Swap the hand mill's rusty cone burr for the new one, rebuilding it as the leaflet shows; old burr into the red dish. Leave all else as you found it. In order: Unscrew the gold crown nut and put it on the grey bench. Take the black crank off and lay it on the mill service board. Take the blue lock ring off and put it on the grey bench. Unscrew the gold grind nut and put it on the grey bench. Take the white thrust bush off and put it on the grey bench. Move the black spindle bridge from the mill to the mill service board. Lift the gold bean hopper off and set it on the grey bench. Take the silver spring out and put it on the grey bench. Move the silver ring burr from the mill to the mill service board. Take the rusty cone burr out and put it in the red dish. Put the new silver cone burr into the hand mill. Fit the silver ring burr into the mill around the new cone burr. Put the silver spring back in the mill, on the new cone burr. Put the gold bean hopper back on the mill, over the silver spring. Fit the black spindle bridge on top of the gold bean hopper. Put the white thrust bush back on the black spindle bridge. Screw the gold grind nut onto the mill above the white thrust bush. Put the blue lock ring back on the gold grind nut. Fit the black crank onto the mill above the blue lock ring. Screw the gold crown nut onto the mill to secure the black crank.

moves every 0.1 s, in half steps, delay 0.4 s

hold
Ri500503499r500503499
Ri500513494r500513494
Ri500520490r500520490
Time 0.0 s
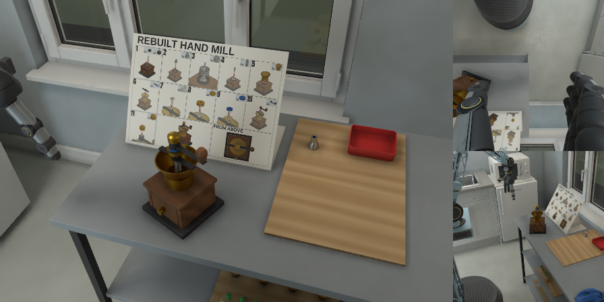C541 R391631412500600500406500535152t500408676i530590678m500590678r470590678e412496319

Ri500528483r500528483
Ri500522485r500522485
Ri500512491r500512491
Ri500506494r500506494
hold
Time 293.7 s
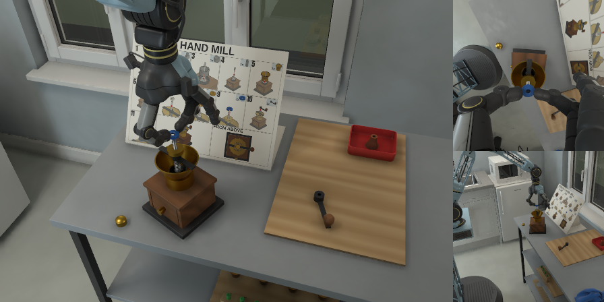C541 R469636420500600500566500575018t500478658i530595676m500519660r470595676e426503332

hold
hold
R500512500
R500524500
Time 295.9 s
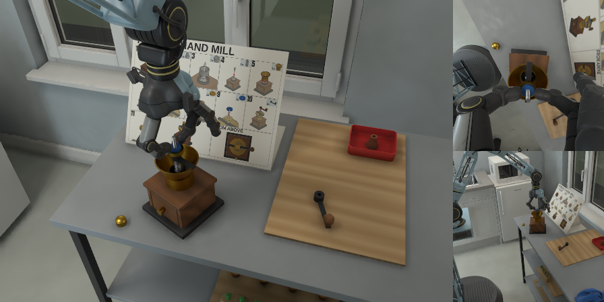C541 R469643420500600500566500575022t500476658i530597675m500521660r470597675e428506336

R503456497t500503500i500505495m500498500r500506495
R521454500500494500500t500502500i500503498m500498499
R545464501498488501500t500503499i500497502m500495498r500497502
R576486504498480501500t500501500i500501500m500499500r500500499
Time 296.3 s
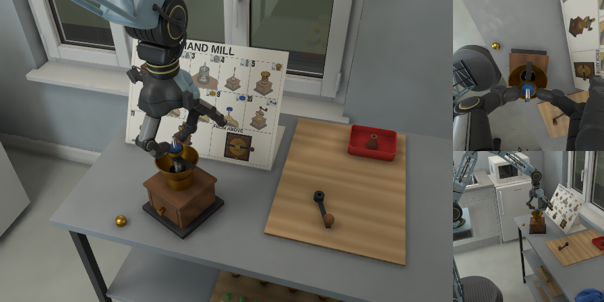C541 R469642420500600500566500575028t500473658i530620661m500525660r470619662e427505335

R595508501500476500500i500499501m500498500r500499500
R605524501500474500500i500504497m500501501r500503498
R606532502500476500500
R603540502500476500500
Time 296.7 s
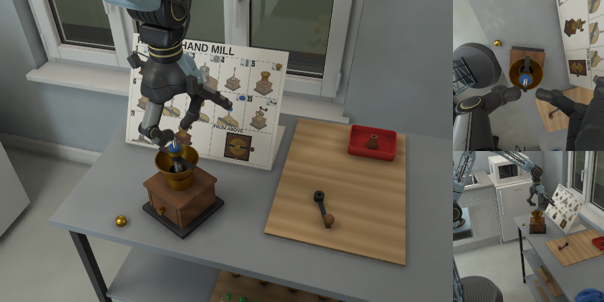C541 R473634420500600500563500578025t500475658i530625657m500523659r470624658e428503332

R602544503502474499500i500502498
R599544503502474499500
R598546502502474499500
R598550502502476499500
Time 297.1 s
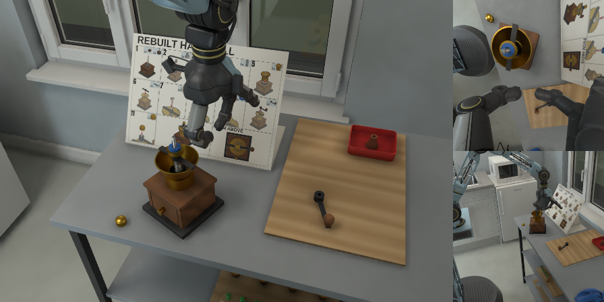C541 R493637420500600499548501588023t500475658i530623658m500522660r470625656e439508337

R597554500502476499500
R595556501502474499500
R593558503502474499500i500503497
R589562504502474499500
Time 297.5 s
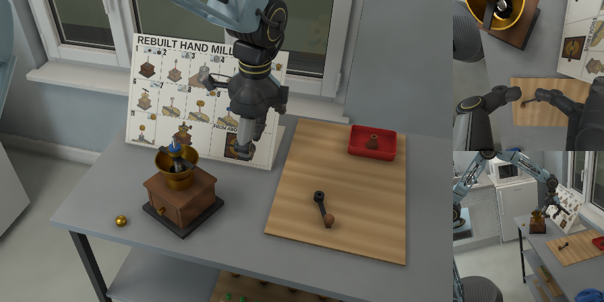C541 R513646421499600499532501595024t500475658i530623659m500522660r470625657e453517343

R585566502502476499500
R572564502502478499500
R558560501502480499500
R537548500502486499500
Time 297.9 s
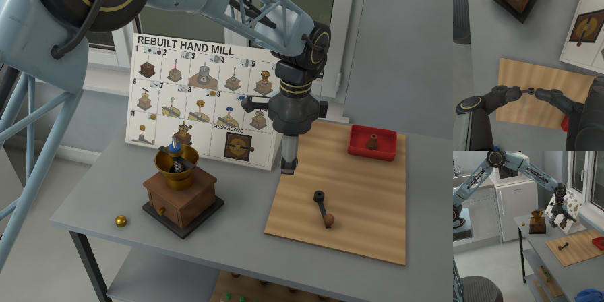C541 R532657421499600499514501599024t500475658i530623659m500522660r470625657e467528347

R518538500502490499500e515526511
R506528500
R501520502
R500514500
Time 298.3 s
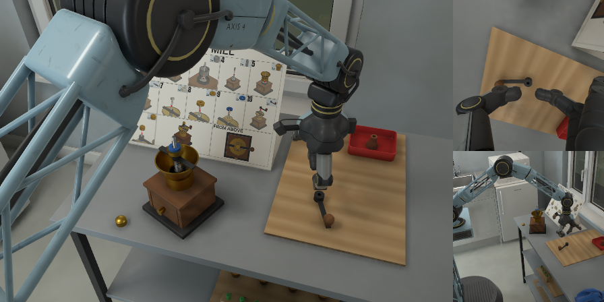C541 R547670421499600499498501600024t500475658i530622659m500522660r470625657e479540350

R502508499
hold
R500502500
hold
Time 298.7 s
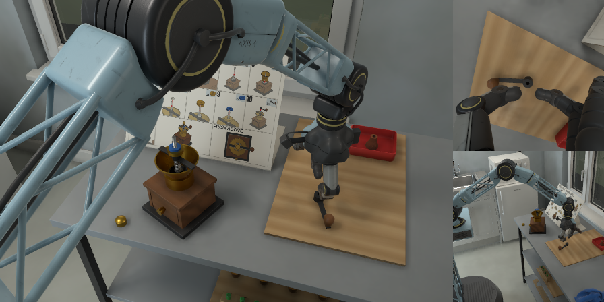C541 R550677421500600500494500600024t500475658i530622659m500522660r470625657e482545352

hold
hold
R500506500500498500500
R500512500
R502524499500498500500
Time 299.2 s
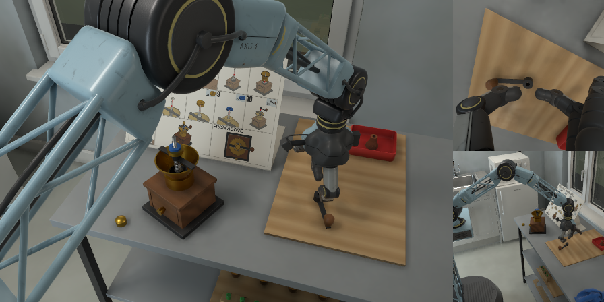C541 R550678421500600500494500600024t500475658i530622659m500522660r470625657e482545352

R502530499500498500500
R500528497
R500520500500498500500t500502500i500502498m500499500
R498512501t500501500
R498510501t500502499i500502498m500497499r500499501
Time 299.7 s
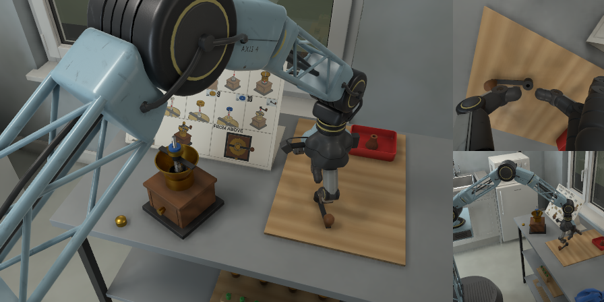C541 R550680421500600500493500600024t500475658i530622659m500522660r470625657e483546352

Rt500501500i500503497m500499500r500500499
Rt500500501
Rt500502499i500502498m500497499r500499500
Rt500501500i500504497m500499500r500503497
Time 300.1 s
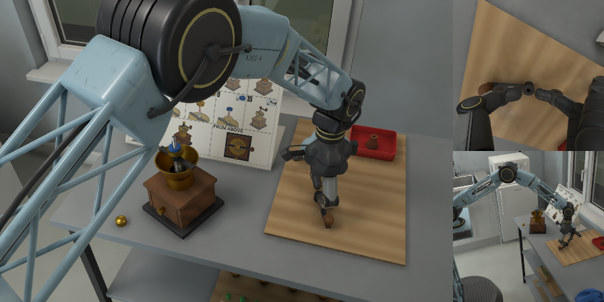C541 R550685421500600500491500600022t500476658i530622660m500522660r470625657e484549353

Rt500504500m500496501
Rt500504500m500496501
Rt500504500m500501500
Rt500501499m500497498r500504496
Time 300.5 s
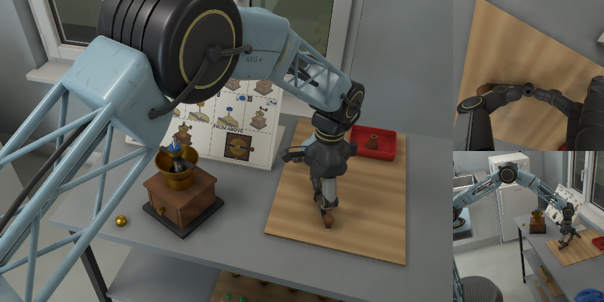C541 R550685421500600500491500600020t500477658i530621660m500520660r470620661e484549353

Rt500503498i500495504m500493496r500501499
Rt500504497i500493506m500490495r500497502
Rt500505497i500493506m500490495r500494505
Ri500492506m500489495r500494505
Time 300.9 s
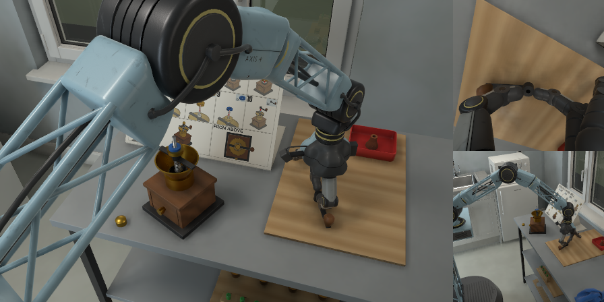C541 R550685421500600500491500600016t500479658i530624657m500519661r470620661e484549353

Rt500506497i500492506r500496503
Ri500492506r500496502
Ri500492505r500497502
Ri500492505r500498502
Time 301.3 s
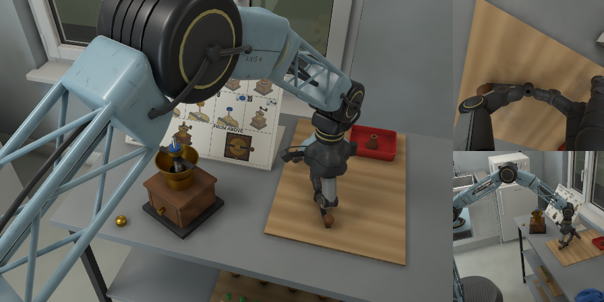C541 R550685421500600500491500600016t500479658i530619662m500518660r470614666e484549353

Ri500492505r500495503
Ri500492504r500497502
R500498500r500499500
hold
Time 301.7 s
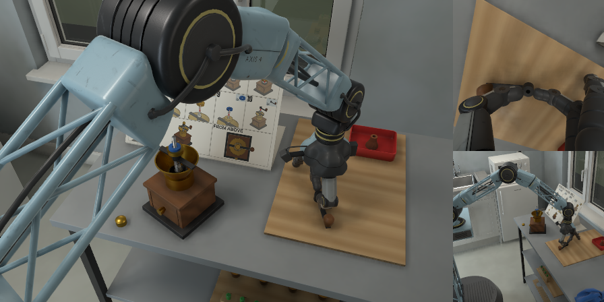C541 R550685421500600500491500600016t500479658i530610669m500518660r470609670e484549353

R500496500i500496502m500490495r500505497
R500496500
R500494500
R500492500
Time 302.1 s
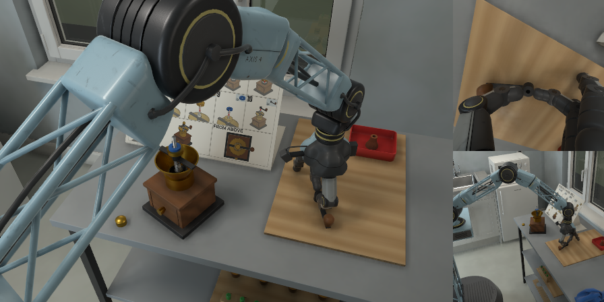C541 R550685421500600500491500600016t500479658i530599674m500518660r470602674e484549353

R500488500
R499486498
R499478498500498500500
R496466498500494500500
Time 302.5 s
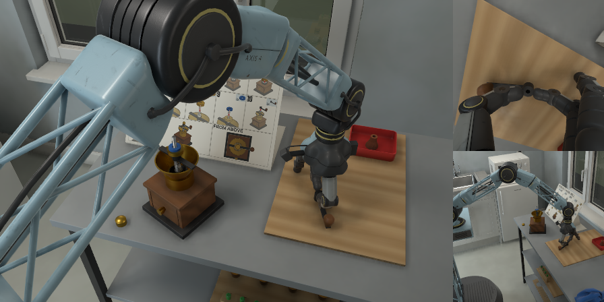C541 R550685421500600500491500600016t500479658i530596676m500518660r470606671e484549353

R487448500500490500500
R473432499500484500500
R455422499500480500500
R439416499499478498500
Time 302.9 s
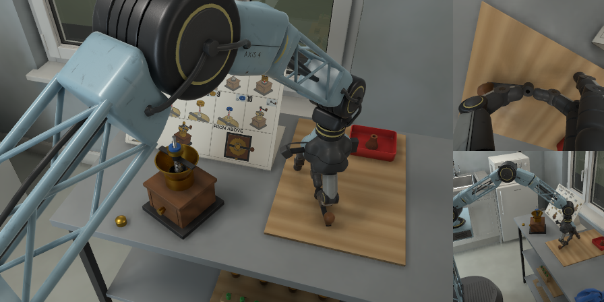C541 R550682421500600500491500600016t500479659i530595676m500518660r470607671e483547352

R425420498498478501500
R418424498498476501500
R414430497498476501500
R409434498498476501500
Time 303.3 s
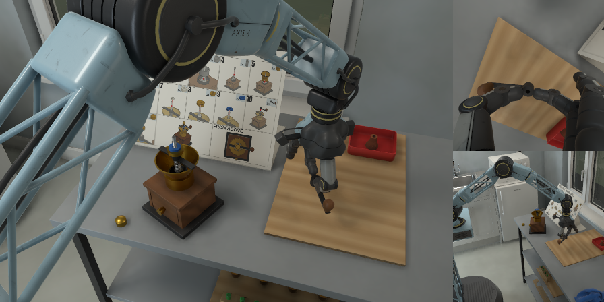C541 R545670421500600501481499598016t500479659i530595676m500518660r470607671e479538348

R405438499498476501500
R407442497498476501500
R404444497498476501500
R401446497498478501500
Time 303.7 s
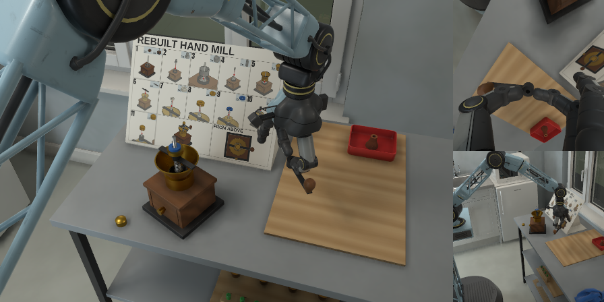C541 R529654421500600501465500594016t500479659i530595676m500518660r470607671e469524342

R401448497498478501500
R399452498498476501500
R399456498498476501500t500507496i500499500m500491497
R397458498498476501500
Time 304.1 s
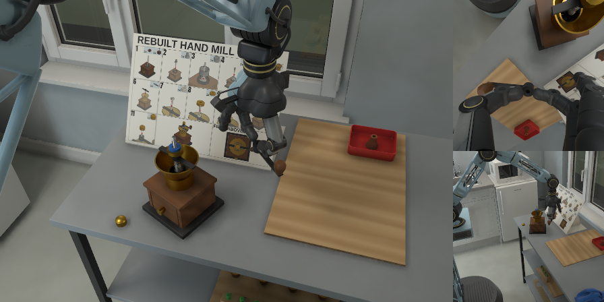C541 R510643420500600501450500587016t500479659i530595676m500518660r470607671e458514335

R402462496500478500500
R412470498500480500500
R431484498498484501500
R452496499498488501500
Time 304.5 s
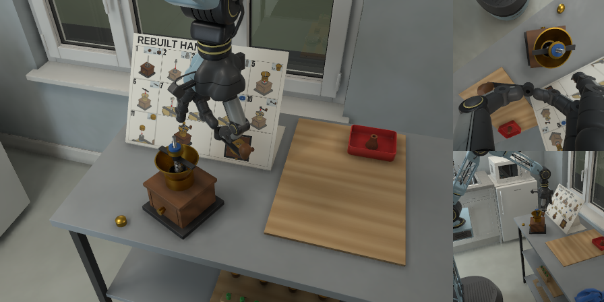C541 R490633420500600500437500577016t500479659i530595676m500518660r470607671e448506328

R473506499
R489512499
R497516500
R500512500
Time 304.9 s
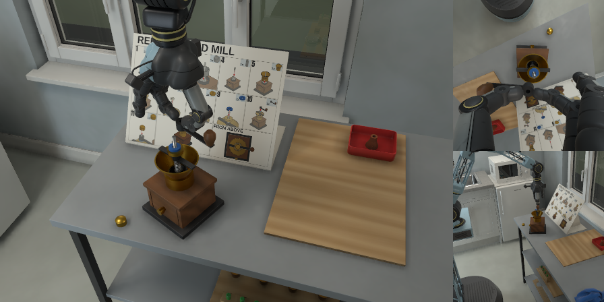C541 R473627419500600500426500568016t500479659i530594676m500518660r470607671e440501323

R500504500
R500500500
hold
hold
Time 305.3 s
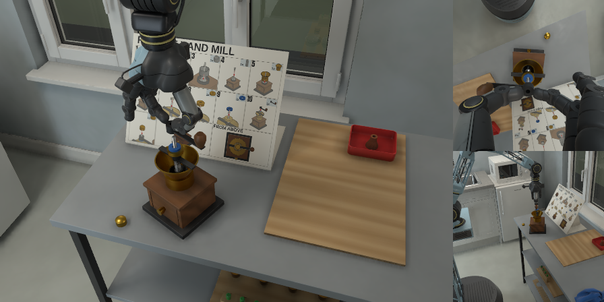C541 R469629419500600500425500566016t500479659i530594676m500518660r470607671e440501324

hold
R502506499500498500500
R502512496500496500500
R502514496
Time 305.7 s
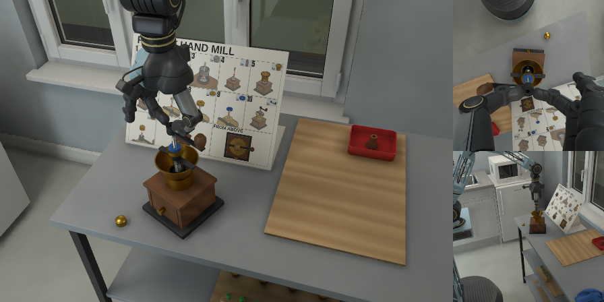C541 R469630419500600500425500566016t500479659i530594676m500518660r470607671e440501324

R502512499
R501510502
R501510502
R500508500
R499506498
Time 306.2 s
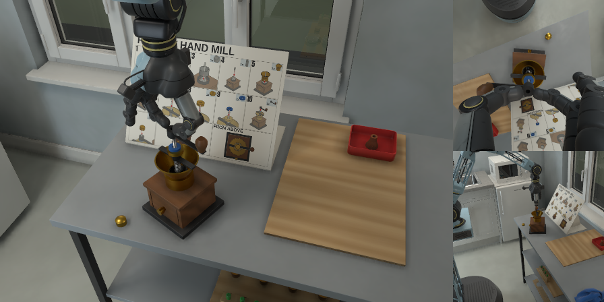C541 R469632419500600500424500564016t500479659i530594676m500518660r470607671e440502324

R500504500
R500502500
hold
hold
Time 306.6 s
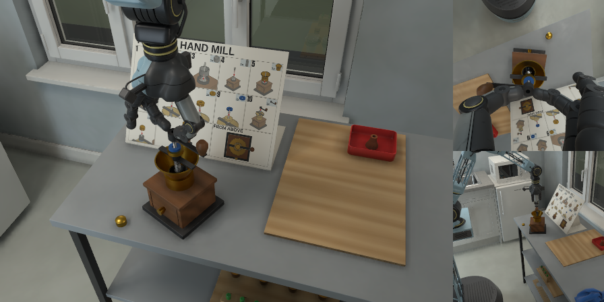C541 R469634419500600500424500564016t500479659i530594676m500518660r470607671e441502325

hold
R500508500
R500518500
R500522500
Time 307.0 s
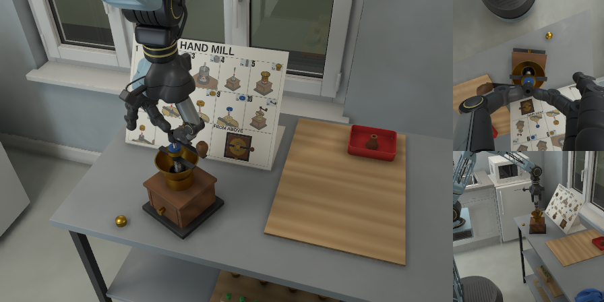C541 R469634419500600500424500564016t500479659i530594676m500518660r470607671e441502326

R502520499
R500516497
R499512498
R500508500
